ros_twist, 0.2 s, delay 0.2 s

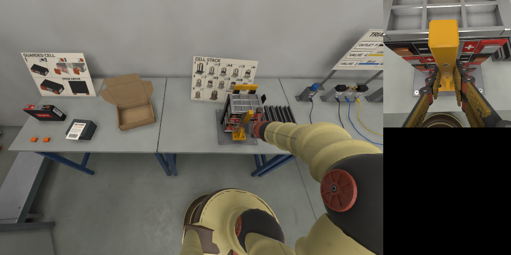R 523 -12 173, 59 10 -80, 17 -99 0, 22. Base. Camera 41 203 894, 50 9 -86, 17 -98 0

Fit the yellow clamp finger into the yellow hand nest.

twist: {linear: {x: 0.002, y: 0.002, z: -0.045}, angular: {x: 0.00, y: 0.00, z: 0.00}}
gripper: {position: 0.000}
cmd_vel: {linear: {x: 0.000, y: 0.000}, angular: {z: 0.00}}
